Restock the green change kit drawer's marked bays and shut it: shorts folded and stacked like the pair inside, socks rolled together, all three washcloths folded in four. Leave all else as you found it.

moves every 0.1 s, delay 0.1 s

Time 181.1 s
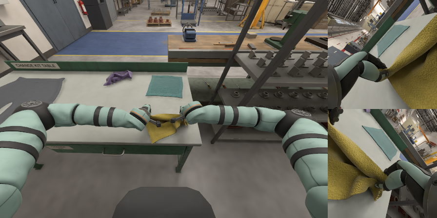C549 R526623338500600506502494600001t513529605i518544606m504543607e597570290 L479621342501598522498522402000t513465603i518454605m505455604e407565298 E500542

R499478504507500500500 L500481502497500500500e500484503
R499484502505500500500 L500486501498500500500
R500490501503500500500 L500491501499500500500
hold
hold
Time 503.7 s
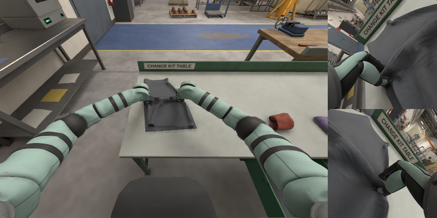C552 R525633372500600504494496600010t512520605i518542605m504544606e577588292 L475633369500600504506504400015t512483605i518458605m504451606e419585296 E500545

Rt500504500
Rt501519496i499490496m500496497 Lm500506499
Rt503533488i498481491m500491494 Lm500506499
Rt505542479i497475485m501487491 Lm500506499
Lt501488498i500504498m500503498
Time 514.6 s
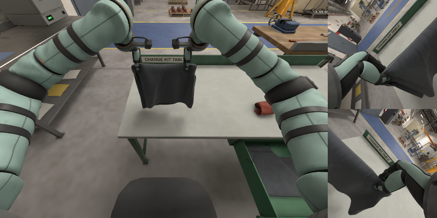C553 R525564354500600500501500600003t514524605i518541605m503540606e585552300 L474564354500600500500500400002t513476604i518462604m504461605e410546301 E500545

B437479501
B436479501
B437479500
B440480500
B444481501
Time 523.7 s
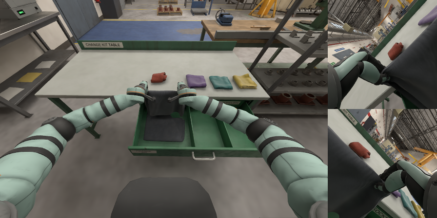C552 R525618372502590543503457590003t514525605i518541605m503540606e584588288 L474618374502590543496543410002t513476604i518462604m504461606e411586291 E500545

R500504501503500500500 L500505501503500500500
R500501499
hold
hold
hold
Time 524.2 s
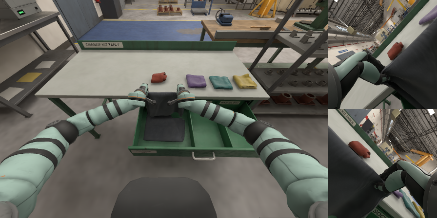C552 R525621373502588547503453588003t514525605i518541605m503540606e584590287 L474621376502588547496547412002t513476604i518462604m504461606e412588290 E500545

hold
hold
hold
hold
hold
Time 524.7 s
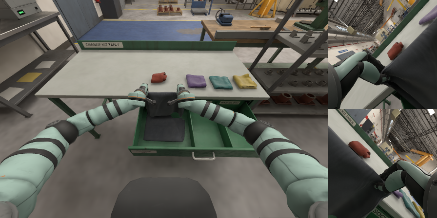C552 R525621373502588547503453588003t514525605i518541605m503540606e584590287 L474621376502588547497547412002t513476604i518462604m504461606e412588290 E500545

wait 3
R500500499501500500500e499497502 L500500499
R500503499 L500503499501500500500
R501506499501500500500 L500507498
R500510498502500500500 L500510498502500500500e502503499
R500512498 L499512499
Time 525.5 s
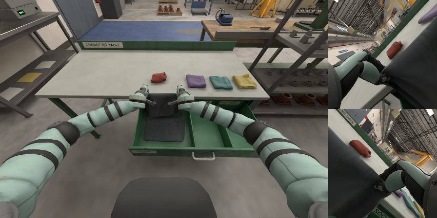C552 R525624374502588548503452588003t514525605i518541605m503540606e584590287 L474625376502588548497548412002t513476604i518462604m504461606e412589290 E500545

R500512498502500500500 L499512499502500500500
R500511497 L500512497
R501511495 L500510494
R501510490499500500500 L500509490499500500500
R500508486498500500500 L500508486498500500500
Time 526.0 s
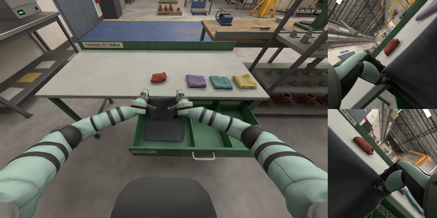C552 R525632372502587549503451587003t514525605i518541605m503540606e582594285 L474632374502587549497549413002t513476604i518462604m504461606e413592288 E500545

R500506484 L500507484
R501506483499500500500e504504495 L500506483499500500500
R501505484498500500500 L500505483498500500500
R500504484498500500500 L500504484497500500500
R500503484498500500500 L499504484e495501497
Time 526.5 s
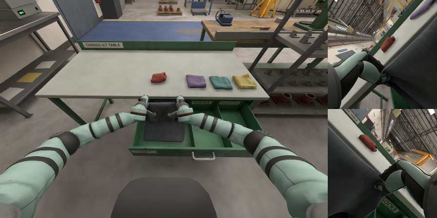C552 R525636364502589546503454589003t514525605i518541605m503540606e585597282 L474636366502589546497546411002t513476604i518462604m504461606e411596284 E500545

R500503484498500500500 L499503484498500500500e494501497
R500504484498500500500 L500503484498500500500
R500504484498500500500 L500504485498501501500
R500504485497500500500 L499504485497500501500
R500505486497500500500 L499505485497500500500
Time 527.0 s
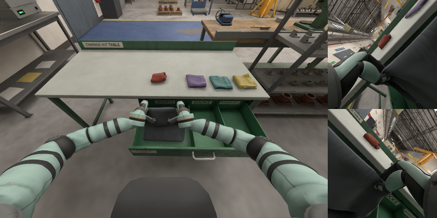C552 R524639355501591542503458591003t514525605i518541605m503540606e587601277 L474639357501591542496542409002t513476604i518462604m504461606e408598281 E500545

R500507486497500500500e501502496 L500507486497500500500
R500508486497500500500e501502497 L500507487497500500500
R500508487497500500500e501504496 L500508487497500500500
R500509487498500500500e500505495 L499509487497500500500
R500508488498500500500 L499507488498500500500
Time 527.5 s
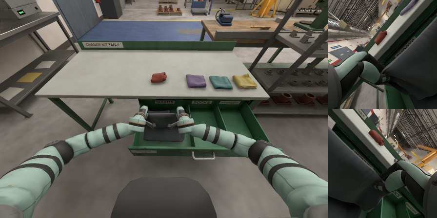C552 R524644348501593537503463593003t514525605i518541605m503540606e588603274 L473644350501593537496537407002t513476604i518462604m504461605e406601277 E500545

R500506490498500500500 L500507490498500500500
R500504493 L500505493
R500502496499500500500 L500502496
hold
hold
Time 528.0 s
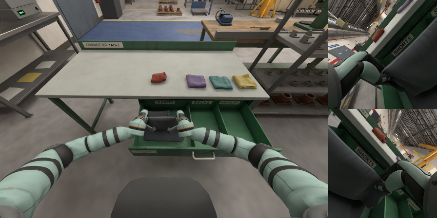C552 R524648344501594534504466594003t514525605i518541605m503540606e588605272 L473648347501594535496535406002t513476604i518462604m504461605e406603275 E500545

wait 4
R500500498 L500500497499500500500
R500502496499500500500 L499502496
R500505494498500500500 L499504494498500500500
R500507492497500500500 L500507492497500500500
R500510490496500500500 L500510491496500501500
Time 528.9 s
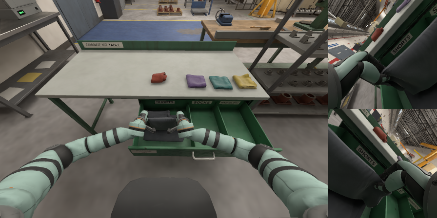C552 R524650343501594533504467594003t514525605i518541605m503540606e588605271 L473650345501594533496533406002t513476604i518462604m504461605e406603274 E500545

R500512489496500500500 L499512490496500501500e500500500
R500513490496500500500 L499512490496500500500
R500513490496500500500 L500512490495500500500
R501513490495501500500e499501499 L500513490495500500500
R501513491495501500500 L500513491495500500500
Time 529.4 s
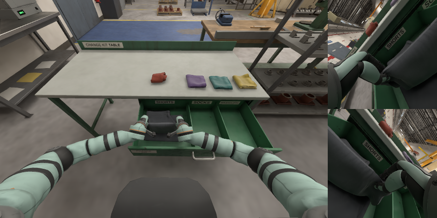C552 R523657338501597526503474597003t514525605i518541605m503540606e587608269 L473657340501597525496525403002t513476604i518462604m504461605e406604273 E500545

R500513491494500500500 L499513491495500500500
R500513491494500500500 L499513491494501500500
R500513492494500500500 L500513492494501500500
R500513492494500500500 L500514492494500500500
R501514493493500500500 L500514492493500500500
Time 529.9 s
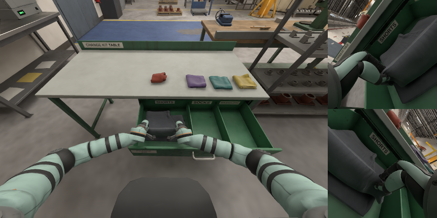C552 R523666333501599515504485599003t514524605i518541605m503540606e586609268 L473666335501599515496515401002t513476604i518462604m504461605e407606272 E500545

R501514493493500500500 L500514493493500500500
R500512494494500500500e498498504 L500512494494500500500e504499505
R500510495494500500500 L500510495494500501500
R501507496495500500500 L500506496495500500500
R500504497 L499504497497500500500
